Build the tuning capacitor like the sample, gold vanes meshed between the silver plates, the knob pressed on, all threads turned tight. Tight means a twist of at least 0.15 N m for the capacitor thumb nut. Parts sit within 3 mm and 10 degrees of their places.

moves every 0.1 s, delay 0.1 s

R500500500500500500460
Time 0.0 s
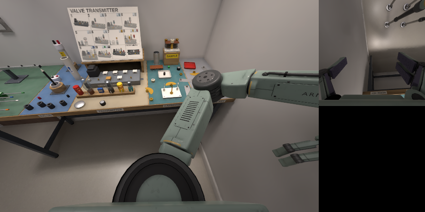C550 R606586271500600500400500499120e546563326

R496500506500500499460e490496505
R489500515501500497460e475490511
R480499528503500491460e451484519
R473499539506501484460e425478522
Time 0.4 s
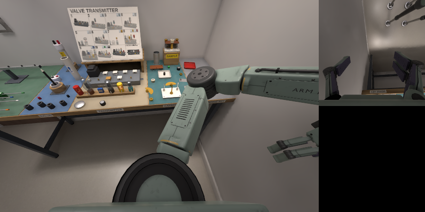C550 R602586277506600502400506499099e535559330

R468499547509501482460e406472518
R465500548510501486460e412483509
R465500548509500492500e429503505
R464500550506500499500e441510501
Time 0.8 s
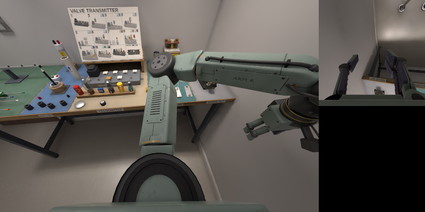C550 R588586297527595515404527503063e499554336

R464500550505500503500e444497493
R464500549505500504500e448497490
R463500549505499505500e455505491
R464500548504499505500e458501488
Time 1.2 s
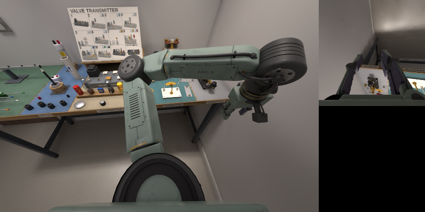C550 R572585318523595522403522505050e477555332

R464500549504500504500e457495483
R464499548504500504500e463499484
R464500549504500504500e471506487
R465501549503499505500e475507489
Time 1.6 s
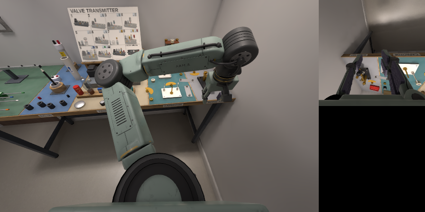C550 R557586339517595527401516506050e460556326

R464500549503499504500e478507489
R464500549503500504500e480508490
R463500549503500504500e484506491
R464500548504500504500e487504492
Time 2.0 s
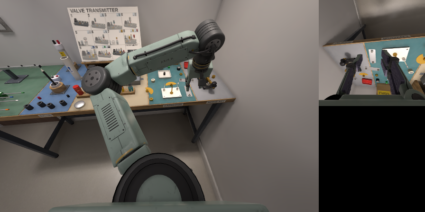C550 R541586360512595530401510506050e452559322

R464500549504500504500e489503493
R465501548503500504500e492503495
R465505548503500504500e493505496
R466510547504500504500e494507497
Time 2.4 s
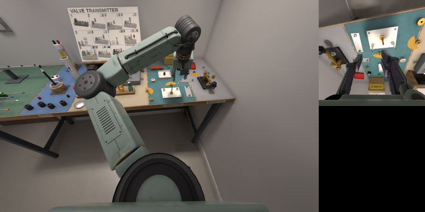C550 R525587381507594534400504507050e447561319

R474515537e495508498
R482519526502500502500
R492517513
R498512505
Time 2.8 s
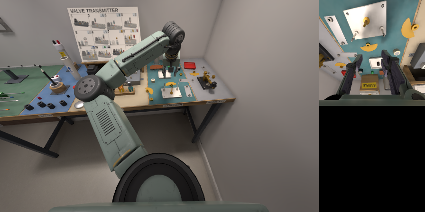C550 R517594393504593536400501507050e446565319

R500507501
hold
hold
hold
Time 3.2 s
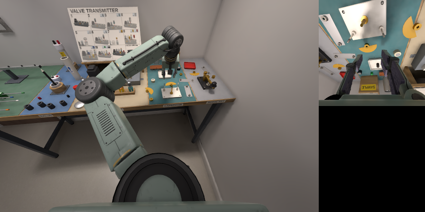C550 R517595393504593537400501507050e446566319

hold
R504507503494500500486
R507516506488500501500
R511525510482500501500
R511528511480499502500
R511528510482499502500
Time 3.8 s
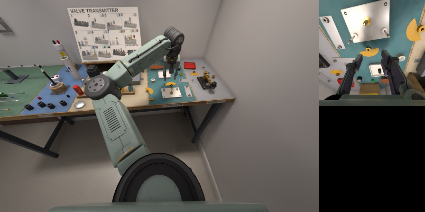C550 R520603396503598517400502507050e458568327

R508525507486500502500
R504521504492500501500e515505507
R501516501
R500510500
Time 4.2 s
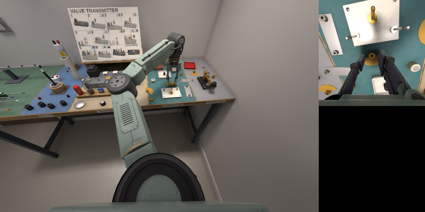C550 R523613399501600500400501506036e465571331

R500507500
hold
hold
hold
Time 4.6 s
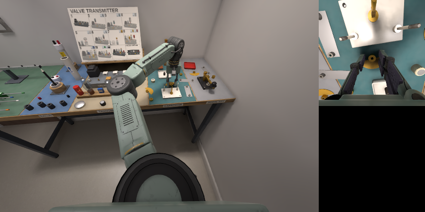C550 R523616399501600500400500506036e465572331

hold
hold
R500500500500500500464
hold
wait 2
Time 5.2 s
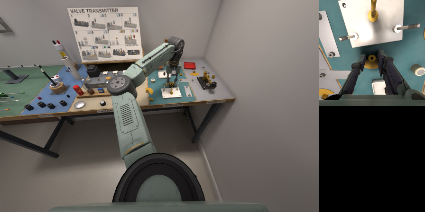C550 R523616399501600500400501506024e465572331

hold
hold
hold
hold
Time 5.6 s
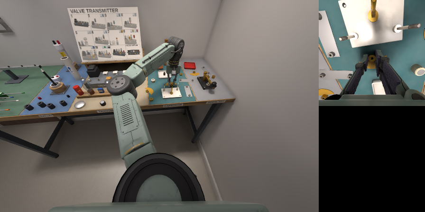C550 R523616399501600500400501506018e465572331

hold
hold
R500491500
R500480500501500500500
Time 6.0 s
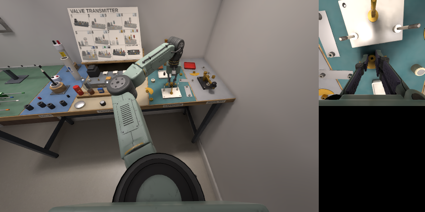C550 R523615399501600500400500506018e465571331

R500469498505501500500
R500463494509502499500e486481491
R498460482512503499500
R497462468510504499500
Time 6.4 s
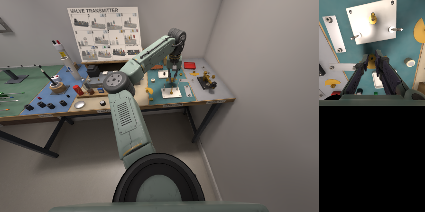C550 R523601397501600510400501508018e459564327

R497471457499505500500e478473482
R497484453486504502500e491463485
R497497462485503503500e497475491
R498506476491502501500e497494496
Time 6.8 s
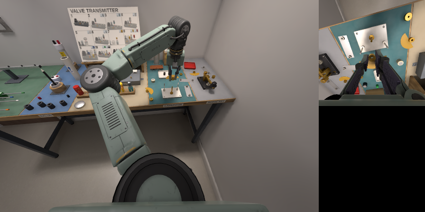C550 R521591379500600505401500514018e453553321

R499509489496501500500
R500508497498500500500
hold
hold
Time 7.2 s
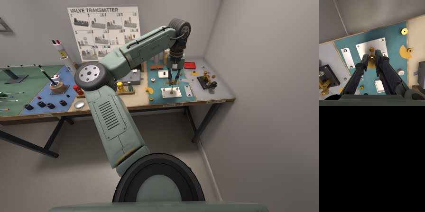C550 R521594375500600500401500515018e452554321

hold
hold
R500500500
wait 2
R500501500
R500503501
R499505501500501500500
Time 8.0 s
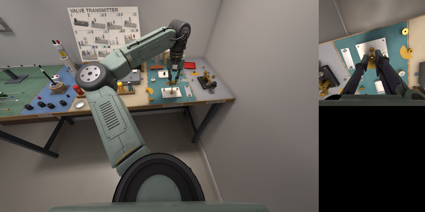C550 R521595375500600500401500515018e452554321

R500505501
R500505500
R500505500
R500506500
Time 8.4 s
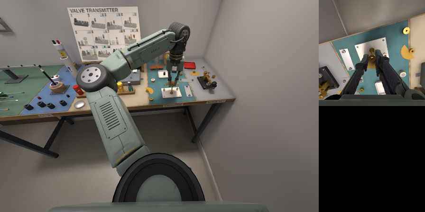C550 R521597375500600500401500516018e452556321

R500506500
R500506500
R500505500
R500505500
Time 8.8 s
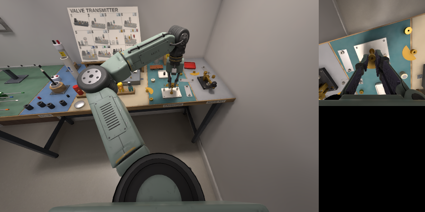C550 R521600375500600500401500516018e451557321

R500505500
R500505500
R500505500
R500506500
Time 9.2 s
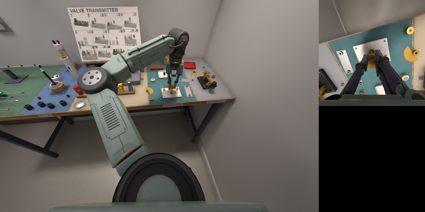C550 R521602375500600500401500516018e451558321

R500506500
R500505500
R500505500
R500505500
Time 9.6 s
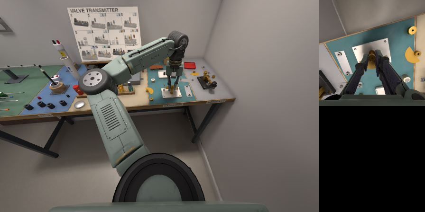C550 R521604375500600500401500516018e451560321

R500505500
R500505500
R500506500e499499499
R500506500
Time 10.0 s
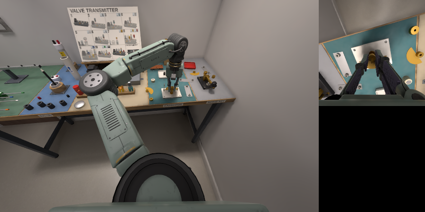C550 R521607375500600500401500516018e450560321

R500505500
R500505500
R500505500
R500505500
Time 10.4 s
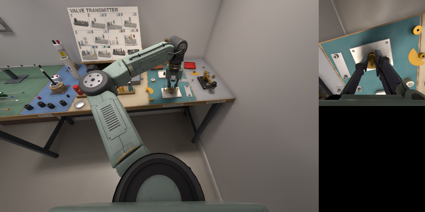C550 R521609375500600500401500516018e450561321

R500506500
R500505500
hold
hold
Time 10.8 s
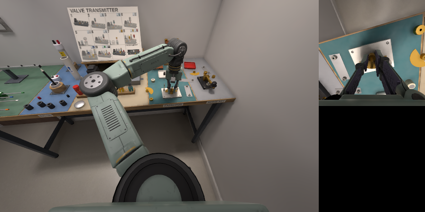C550 R521611375500600500401500516018e450562321

R500501500500500500512
R500500500
hold
hold
hold
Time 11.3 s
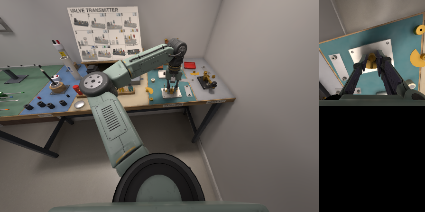C550 R521611375500600500401500516030e450562321

hold
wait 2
R500490500
R500480500
R500473500
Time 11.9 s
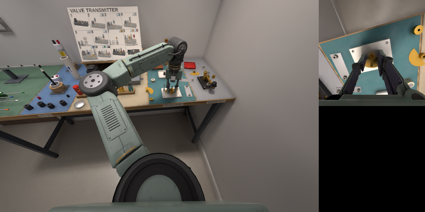C550 R521607375500600500401500516030e450561321

R501472500501501500500e504484499
R505473501503509500500e504485499
R511475501505518500540e505488500
R521485503511528500540e503496501
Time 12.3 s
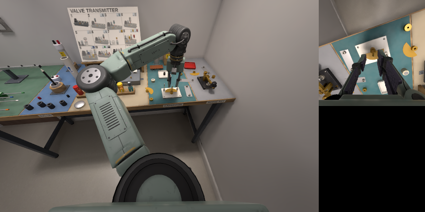C550 R523595376501600504404499529030e452555321

R531493505517537500540e502502502
R536500505517541501540e504506504
R538505505515544504540e508508507
R535512505513543506540e511508509
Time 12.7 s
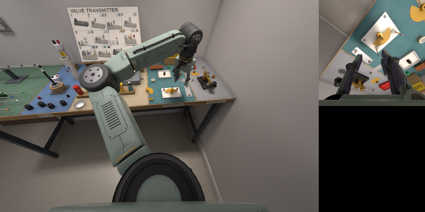C550 R537594378507597525436485575060e455556323

R532517504511543508540
R522520503509536508540
R513521501507528507540
R505515501505518505534
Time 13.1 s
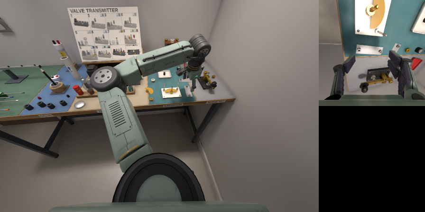C550 R547602379512594533485469594095e458561326

R501509500503510503500
R499504500501504501500
hold
R500500500
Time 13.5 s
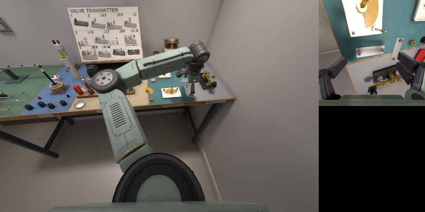C550 R548605379512593534495466594120e457563326

hold
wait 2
R502506504492500504496
R503512509483500507500e529496514
R505517511478501508500
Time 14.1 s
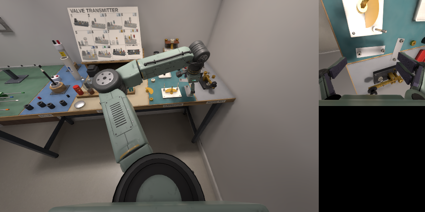C550 R548606380509596526496474596117e463562329

R505519511478501508500
R503520506485500505500
R501519502494500503500
R500513500499500501500
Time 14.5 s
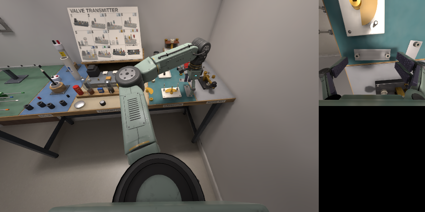C550 R550615384500600500498500600116e475566334

R500507500
R500504501
hold
R500500500
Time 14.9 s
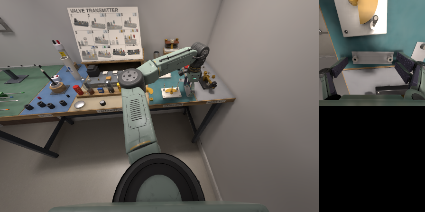C550 R550618384500600500498500600116e475567334

hold
R500499500500500500469
hold
R500500500
hold
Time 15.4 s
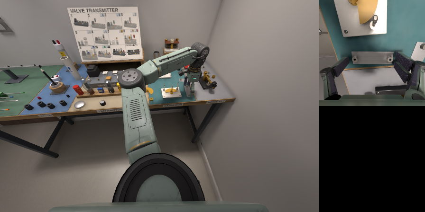C550 R550617384500600500498500600106e475567334

hold
hold
hold
hold
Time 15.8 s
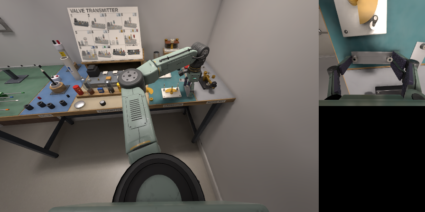C550 R550617384500600500498500600099e475567334

hold
hold
R500491500
R500481500501498500500e500487498
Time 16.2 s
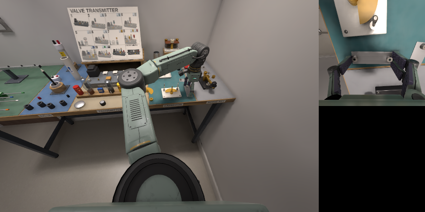C550 R550617384500600500498500600099e475566334

R499471500503486498500e496481496
R497468500506473496500
R492467501511465493500
R487468501514460490500
